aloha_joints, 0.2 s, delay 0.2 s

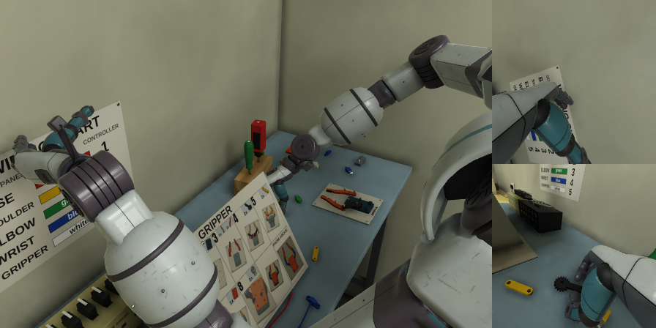R joints 79 60 -112 92 121 -15 -24, 611 -285 -1, -14 30 -94, 87 49 3, 13, tips 24 34 133, 26 82 136, 9 54 92. L joints 36 10 10 114 33 -67 98, 781 247 496, 64 -77 9, -72 -55 43, 119, tips 21 14 152, 30 -130 154, 6 -130 154. Torso joints 562. Base. Camera 83 677 868, 45 -72 -52, -85 -53 0
[0.635, 0.175, 0.172, 1.991, 0.579, -1.174, 1.711, 1.00, 0.021, 0.014, 0.152, 0.030, -0.130, 0.154, 0.006, -0.130, 0.154, 1.387, 1.050, -1.953, 1.597, 2.106, -0.258, -0.427, 0.11, 0.024, 0.034, 0.133, 0.026, 0.082, 0.136, 0.009, 0.054, 0.092, 0.562, 0.000, 0.000, 0.000]

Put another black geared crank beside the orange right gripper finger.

[0.638, 0.175, 0.171, 1.990, 0.578, -1.174, 1.711, 1.00, 0.021, 0.013, 0.152, 0.030, -0.130, 0.154, 0.006, -0.130, 0.154, 1.367, 1.047, -1.935, 1.588, 2.113, -0.259, -0.443, 0.12, 0.023, 0.034, 0.133, 0.026, 0.083, 0.135, 0.009, 0.054, 0.093, 0.561, 0.000, 0.000, 0.000]
